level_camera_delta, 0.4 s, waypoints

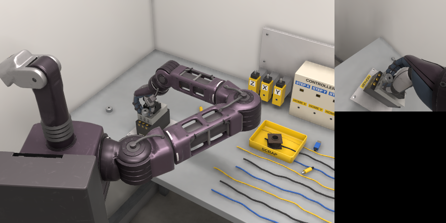R -110 934 1148, 0 100 0, -80 0 61, 26, tips 12 20 104, 20 59 105, 5 59 105, -8 33 51, -18 33 47. Base. Camera 1042, -3 63 77, 100 4 0

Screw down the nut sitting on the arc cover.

R482500512500485500501t499500500i500500500m500500500r500500504l500500502
